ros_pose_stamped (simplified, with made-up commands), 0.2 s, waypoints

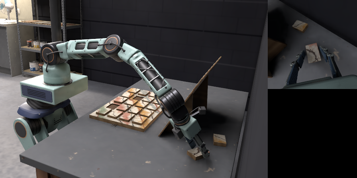R 771 -32 34, 32 47 -83, 83 -56 0, 64. Base. Camera 921 -981 599, -40 85 -33, 90 44 4
pose: {position: {x: 0.7706, y: -0.0320, z: 0.0337}, orientation: {x: -0.844, y: -0.447, z: -0.261, w: 0.138}}
gripper: {position: 0.0638}
base: {forward: 0.0000, left: 0.0000, turn_left: 0.000}

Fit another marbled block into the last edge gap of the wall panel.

pose: {position: {x: 0.7705, y: -0.0319, z: 0.0288}, orientation: {x: -0.844, y: -0.447, z: -0.262, w: 0.137}}
base: {forward: 0.0000, left: 0.0003, turn_left: 0.000}
